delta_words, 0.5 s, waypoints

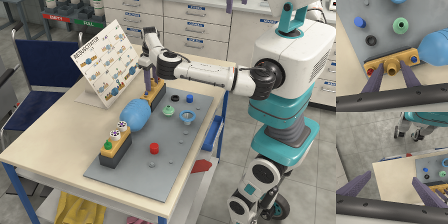R 314 581 1470, 0 100 0, -64 0 -77, 128. L -84 874 1254, 0 100 0, -51 0 -86, 50. Base. Camera 984, -1 64 77, 100 1 0

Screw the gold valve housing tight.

R right 0 L right 0 cw 1 open 9 B500500500
